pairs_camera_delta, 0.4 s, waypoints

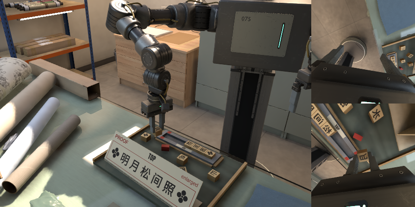R 6 94 1061, 0 88 47, -84 26 -47, 29. L 484 6 878, 0 88 48, -96 13 -24, 110. Camera 678, 0 -88 -48

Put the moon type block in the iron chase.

R: position x=+25 y=+0 z=+0 rotation rx=+0.0 ry=+37.9 rz=+20.5 grip=-9 | L: position x=+0 y=-1 z=+0
